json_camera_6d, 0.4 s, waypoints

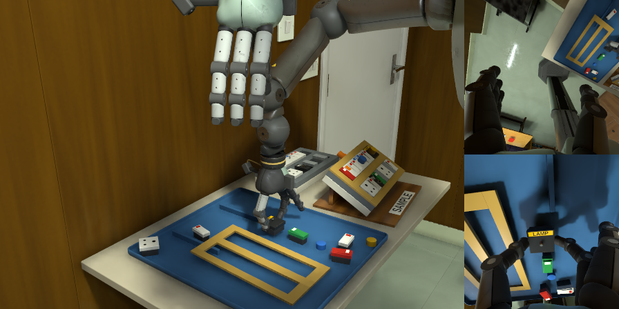R 100 160 1146, 3 93 37, 66 -30 69, 38, tips 0 -29 144, 23 93 137, 0 27 146, -23 91 139. L 26 -74 595, 2 94 35, 28 -34 90, 126, tips 0 76 145, 23 -74 147, 0 -74 147, -23 -74 147. Base. Camera 598, -2 -94 -35
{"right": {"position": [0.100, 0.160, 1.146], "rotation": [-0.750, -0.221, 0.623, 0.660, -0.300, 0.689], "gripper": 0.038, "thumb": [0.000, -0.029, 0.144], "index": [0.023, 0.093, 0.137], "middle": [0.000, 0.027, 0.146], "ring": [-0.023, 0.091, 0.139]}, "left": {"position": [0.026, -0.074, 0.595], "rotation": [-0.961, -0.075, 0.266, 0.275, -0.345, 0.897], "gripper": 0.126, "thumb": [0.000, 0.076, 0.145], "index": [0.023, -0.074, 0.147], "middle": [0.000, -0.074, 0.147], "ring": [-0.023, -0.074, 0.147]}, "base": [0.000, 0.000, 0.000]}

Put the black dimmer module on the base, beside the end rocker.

{"right": {"position": [0.128, 0.128, 1.169], "rotation": [-0.745, -0.223, 0.629, 0.667, -0.291, 0.686], "gripper": 0.024, "thumb": [0.000, -0.009, 0.138], "index": [0.023, 0.081, 0.143], "middle": [0.000, -0.001, 0.136], "ring": [-0.023, 0.085, 0.142]}, "left": {"position": [0.026, -0.074, 0.595], "rotation": [-0.961, -0.076, 0.266, 0.275, -0.345, 0.897], "gripper": 0.126, "thumb": [0.000, 0.076, 0.145], "index": [0.023, -0.074, 0.147], "middle": [0.000, -0.074, 0.147], "ring": [-0.023, -0.074, 0.147]}, "base": [0.000, 0.000, 0.000]}
